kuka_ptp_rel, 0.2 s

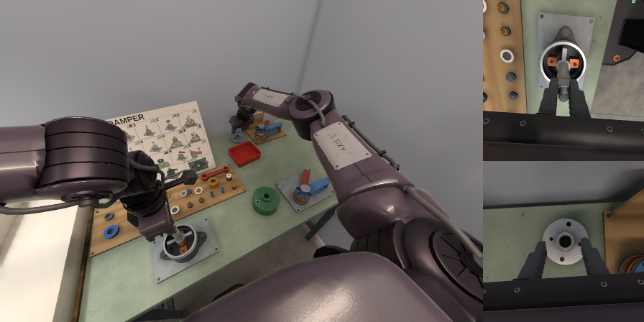R joints 95 24 -125 37 -44 20 -65, 772 -329 59, 45 2 -89, 5 -100 0, 46. L joints 129 25 -110 126 -67 27 -79, 350 55 163, 0 0 -100, -100 -1 0, 14. Torso joints 725. Base. Camera 130 -37 568, 62 -30 -73, -44 -90 0

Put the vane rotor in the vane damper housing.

R: PTP_REL {A1 -2.43, A2 -1.89, A3 -0.73, A4 -4.38, A5 1.60, A6 1.49, A7 -0.36}
L: PTP_REL {A1 0.01, A2 -0.02, A3 0.04, A4 0.06, A5 0.00, A6 -0.01, A7 0.09}
L: GRIP(0.4)
